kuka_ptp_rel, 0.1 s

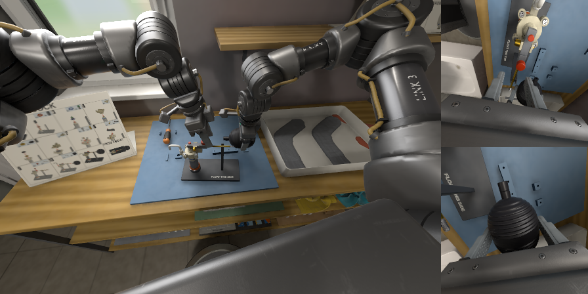R joints 115 30 -116 122 -71 -3 -76, 503 -224 966, 25 -5 -97, 94 -25 25, 86. L joints 108 1 -91 92 -72 21 82, 463 -79 1044, -7 -27 -96, 97 -26 0, 40. Torso joints 709. Base. Head -16 50. Camera 125 -22 1401, 62 -18 -76, -28 -96 0

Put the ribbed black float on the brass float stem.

R: PTP_REL {A1 3.14, A2 1.30, A3 -1.73, A4 4.41, A5 1.33, A6 1.32, A7 2.43}
R: GRIP(82.7)
L: PTP_REL {A1 -0.87, A2 -1.28, A3 -0.90, A4 -0.85, A5 0.29, A6 -0.77, A7 -0.10}
SET_torso({t1 1.3})
